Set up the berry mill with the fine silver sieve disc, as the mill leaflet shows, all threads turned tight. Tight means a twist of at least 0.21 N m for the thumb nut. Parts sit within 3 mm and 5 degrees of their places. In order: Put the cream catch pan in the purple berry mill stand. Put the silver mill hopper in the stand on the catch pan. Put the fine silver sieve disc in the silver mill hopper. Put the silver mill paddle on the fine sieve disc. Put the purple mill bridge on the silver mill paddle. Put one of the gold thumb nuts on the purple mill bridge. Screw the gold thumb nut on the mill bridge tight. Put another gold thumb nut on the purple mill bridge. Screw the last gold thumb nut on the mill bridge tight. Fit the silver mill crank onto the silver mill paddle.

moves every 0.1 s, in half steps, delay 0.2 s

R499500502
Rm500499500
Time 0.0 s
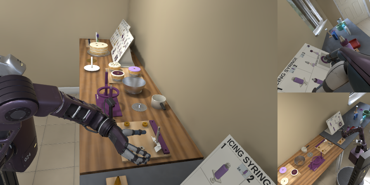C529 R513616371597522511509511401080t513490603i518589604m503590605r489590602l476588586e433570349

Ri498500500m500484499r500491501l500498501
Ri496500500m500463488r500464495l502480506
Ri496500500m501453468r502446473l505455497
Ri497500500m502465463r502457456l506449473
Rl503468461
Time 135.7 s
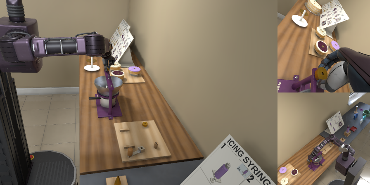C529 R462631547500600501524499597020t507521604i520554605m505555605r492534549l482534544e458569460

R494498505498528499500
R494500505498528499500t513527490i498488496m500490496r499501499e497496518
R494498505500528500500
R494498505500528500500t516527490
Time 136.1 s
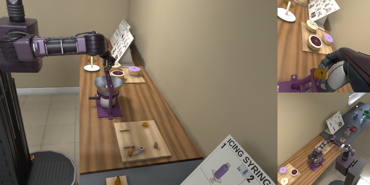C529 R462631547500600500547500589019t506522604i520554605m505553604r492535548l482535543e457568462

R492498506500526500500
R489498507500516500500t515527489i497487495
R489498507500506500500
hold
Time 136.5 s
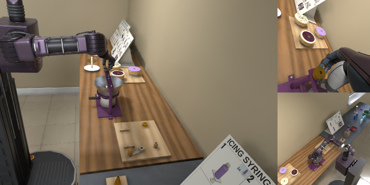C529 R463631547501600500562500579016t507523604i521554605m505550604r491536547l482535543e457568464

Rt517527489i497486495m499493497
Rt513520494i498489497m499495498
Rt505507499i499496499m500498499
Rt500499500i500501500m501501500
Rt500497500i500503500m501504500
Rt502496500i501505500m501505500
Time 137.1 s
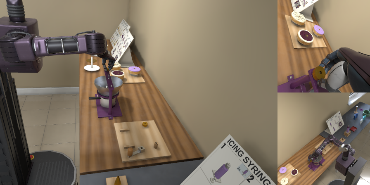C529 R463631547501600500566499575017t506523604i520555605m504550604r491536547l482535543e457568465

R492500506t506492500i500509500m500512500r500499504l500499503
Rt508493500i500506500m500513500r500499503
Rt508495501m500509501r500499506l501498505
R498500499500492500500t503500501m500502501r500500503l500500503
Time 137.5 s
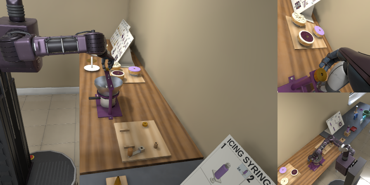C529 R462631548501600500566499575029t507517604i520560605m506557604r491536548l482535543e457568465

R497500497497456501500r500500503
R493502496497418501500i500501500l500500501e503482471
R497500497500410500500r500500502e502488480
R500496500503418499500t500501500
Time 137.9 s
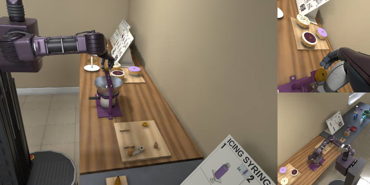C529 R462631548500600500560500580039t513513605i520563605m505565605r491535553l482534548e457568464

R501496503503428499500t497506499i500496500m500495500r500499502l501499502e507556485
R501498503502452501500
Rt499505500i500496500m500495500
R497498501500496500500t500503500i500496500m500495500
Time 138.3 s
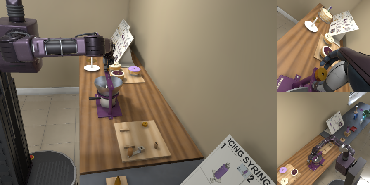C529 R461631548501600500496500600036t513515605i520563605m505563605r491534555l482533549e458572460

Rt500500501m500495500
R497500501t500498500i500496500m500495500
Ri500496501m500499500
hold
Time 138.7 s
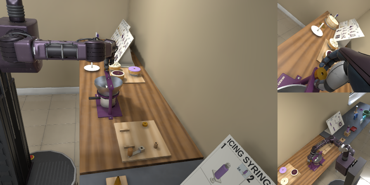C529 R461631547501600500488500599026t512518605i520558605m505557605r491534556l482532550e458575460

Ri500495500m500501500
Ri500493500
Rt501510498i499494498m500495498r500500499l500500499
Rt502521495i498490496m499490496r500500497l500500498
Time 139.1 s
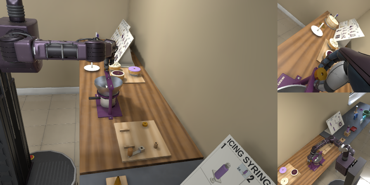C529 R461631548500600500488500599026t512517604i520554606m505556606r491534556l482532550e458575460

Rt503529490i497486493m499486494
R498498499500510500500t502521494i498489496m500491496l501500498
R498498499500522500500t502518495m500492497r500500498l501501498
R497498501500528500500r500500498
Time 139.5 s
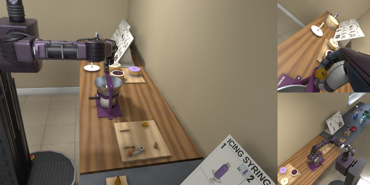C529 R461631548500600500488500599021t512520604i520553605m505554605r491534554l482532549e458575460

R497498501500528500500r500500498l500500498
R499498502500528500500t505521494i497489496m500489496r500500498l500500498
R499498502500528500500t506523492i497487495m500488495r500500498
R499498502501528498500t508526491i497486495m499487494r500500498l500501498
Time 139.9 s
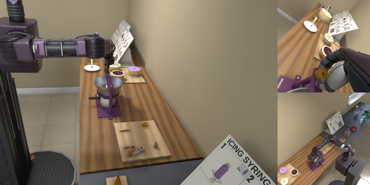C529 R461631548500600500504500600021t510520604i521552605m505555605r491534552l483533547e458571460

R501498503501528498500m499486494r500501498
R502498501500528500500t511526491i497487495
R502498501500530500500t513527491i497488495r500501499l500501499
R504498501500530500500
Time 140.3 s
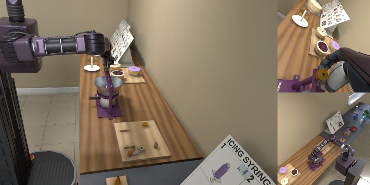C529 R461631548501600500526500597020t506520604i521551605m505555605r492534549l482534544e457568461

R504498501500530500500t515527491r500501499
R502498501498530499500t516527490
R500500500498530499500e497496518
R497500503500528500500t516527490i497486495m499488495r500501499
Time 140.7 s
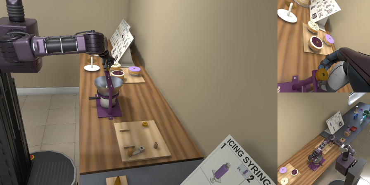C529 R461631548500600500543499590020t505520603i521551605m506555605r492535548l482535543e457568462

R495498503500528500500
R495498503500520500500t517528490i497485494m499490495
hold
Rt516527489i497483493m500494497
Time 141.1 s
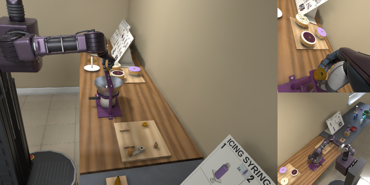C529 R463631547501600500563499578019t506521603i520553606m505552604r492536547l482535543e457567465

hold
Rt513522493i498486495m500496499
Rt506508498i500494498m500498499
Rt500499500i501501500m500501500
Rt500497500i500503500m500503500
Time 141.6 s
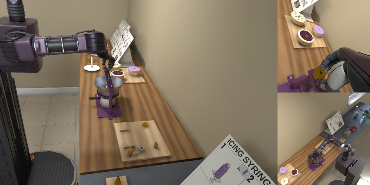C529 R463631547501600500566499575017t508521604i519553606m505549603r492536547l482535543e457567465

Rt501496500i500505500m500505500
Rt504493501i500510500m500511501r500500501l500499503
Rt506494501m500512501r500498505
Rt505498501i500505500r500499504l501498503
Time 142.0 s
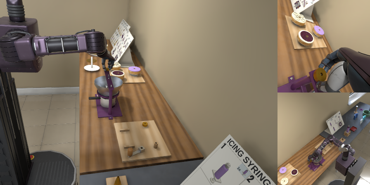C529 R462631548501600500566499575025t507517604i520556606m505554604r492536547l482535543e457567466

Rt503501500m501503501r500497504l501499503
Rr500498503l501499503
R497500501500496500500l500500503
R496500499498462499500t500501500r500500502
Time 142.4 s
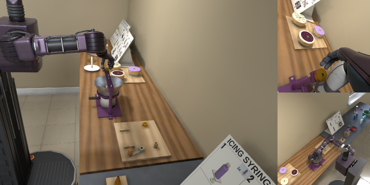C529 R462631548501600500566500575039t512512605i520564606m505565605r492535551l482533546e457567466

R495502496497422501500e504488474
R497500495500410500500
R498496499503416499500r500501501
R499498502502424501500t499502500i500497500m500497500
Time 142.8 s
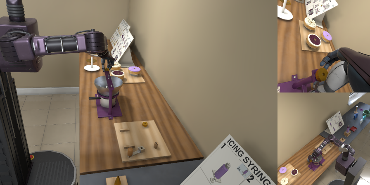C529 R461631548500600498542501591037t513514604i520564606m506564605r492533554l482533550e457566463

R497498501502446501500t500505500i500494500m500494500e505554491
hold
Rt500505500i500494500m500494500
R497498501500500500500t500504500i500494500m500494500
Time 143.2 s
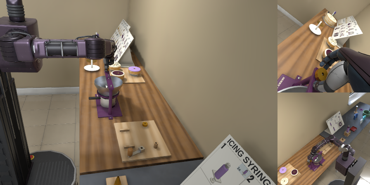C529 R461631547500600500493500600035t513515604i520563606m506562605r492534555l482533550e458573460

Rt500504500i500494500m500494500
Rt500499500i500494500m500500499
Rt500504499i500498499m499497498
Rt501515496i499493497m499492496r500500499l500500499
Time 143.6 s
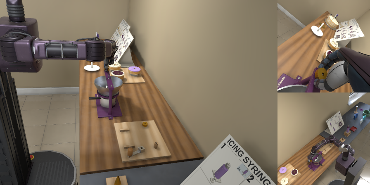C529 R461631547500600500488500599024t513519605i520555606m506557606r492534555l482533550e458574460

Rt502523493i498490496m499488496r500500497l501500498
Rt502521494
R497500501500508500500t501520494l501500498
R497500501500520500500r500500498l500500498
R499498502500526500500t502521494r500500498
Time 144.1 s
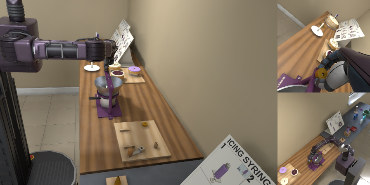C529 R461631547500600500488500599021t513521604i520553605m505555605r492534553l483533548e458574460

R499500502500528500500t503522493r500500498l500500498
R499500502500528500500t504524492i498490497m500487495r500500498
R499500502500528500500t506527490i498489496m500486494r500500498l500501498
R499500502500528500500t507528490i498488496m500485494r500501498
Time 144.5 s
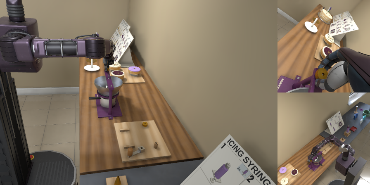C529 R461631547500600500505500600021t510521604i520552605m505556606r492534551l482533546e458571460

R501500503500528500500t509528490
R501500503498530499500l500501499e496486511
R501500503498530499500t511529489m498484493r499501499
R501500503500530500500
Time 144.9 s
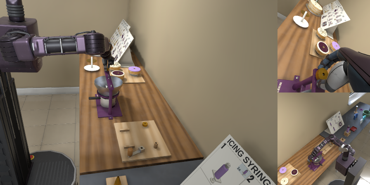C529 R461631548500600501525499597020t507521604i521551605m507556606r492534548l482534544e458567461

R503500503500528500500t514529489l500501499
R506500502501528498500
R508500500499530497500t503525490i498493497m499483492r500501499
R508498496498530499500t494517492i498491496m499484493
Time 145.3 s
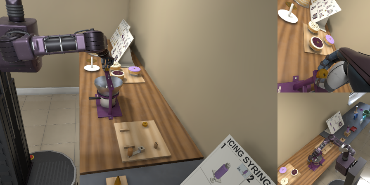C529 R460631548500600500545500589015t516524604i520548604m506556606r491535548l482535543e457566463

R505498491500530500500t494509496
R505498491500520500500t494510496i498490496m498486494
R505498491498510499500
Rt494511495i499490496m498485494e498490499
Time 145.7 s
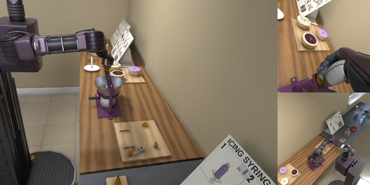C529 R461631550500600500560499580000t522540599i519546603m507551604r491536547l482536543e457567466

Rt495512494i499489496
R504500489m497485493
Rt496513495i498489496m497484493
Rt495508497i499493497m499488494r500500501l500499501
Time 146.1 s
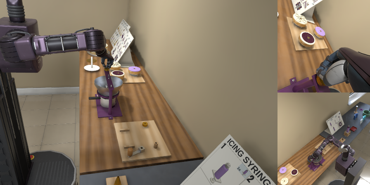C529 R461631550501600500565499576000t522539600i519545604m507551605r491536547l482536543e456566467

Rt493492503i501505500m502499498r500499503l501498502
Rt491478505i501515501m502510500r500498507l501497505
Rt490473505i501517501m500514500r500499505l500499504
Rt488468505m500513500l500499503
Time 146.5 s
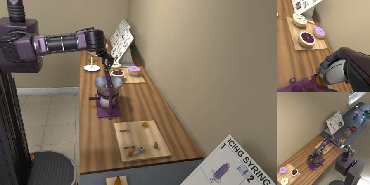C529 R461631550501600500566499576000t522541600i519547605m505551606r491535548l482534544e456566467

Rt486465504m500506500r500500502
Rt484462503l500500501
Rt482459502r500500502l501500501
Rt480458501l501500501
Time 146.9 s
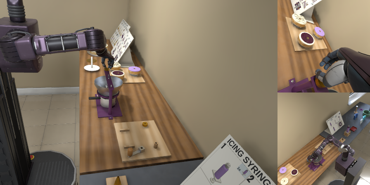C529 R461630551501600501566499575016t522535600i520564606m505565605r492534553l482533548e456566467

Rt494492499r500500501l500500501
Rt505513502l500500501
Rt508518503
Rt506514501
